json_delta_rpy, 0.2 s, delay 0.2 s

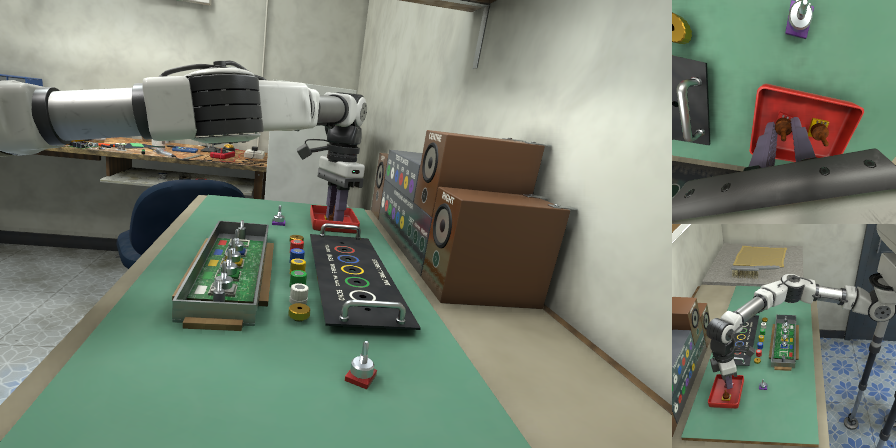R 841 213 44, 0 0 -100, -27 96 0, 21. Base. Camera 579 -616 272, 29 92 -27, 95 -27 12

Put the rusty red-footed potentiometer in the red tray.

{"arm": {"position": {"x": -0.2, "y": 0.5, "z": -0.3}, "grip": 0.32}}
